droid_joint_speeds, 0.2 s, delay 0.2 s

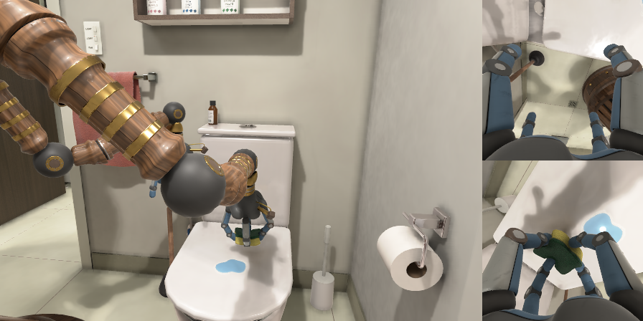R joints 56 45 -92 85 44 -72 -95, 710 -262 75, 19 9 -98, -60 80 -4, 63, tips 0 -41 178, 30 0 176, 2 42 178, -37 0 178. L joints -18 24 2 90 -1 -113 106, 672 65 186, 0 0 -100, 0 -100 0, 195, tips 0 110 179, 110 0 179, 0 -110 179, -110 0 179. Torso joints 219. Camera -32 -866 592, 73 63 -25, 65 -76 1

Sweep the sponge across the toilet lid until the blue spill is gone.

[-0.02, -0.04, -0.01, -0.10, -0.02, 0.08, -0.03, 0.75, 0.000, 0.000, 0.000, 0.000, 0.000, 0.000, 0.000, 0.000, 0.000, 0.000, 0.000, 0.000, 0.00, 0.00, 0.00, 0.00, 0.00, 0.00, 0.00, 0.00, 0.000, 0.000, 0.000, 0.000, 0.000, 0.000, 0.000, 0.000, 0.000, 0.000, 0.000, 0.000, 0.000]
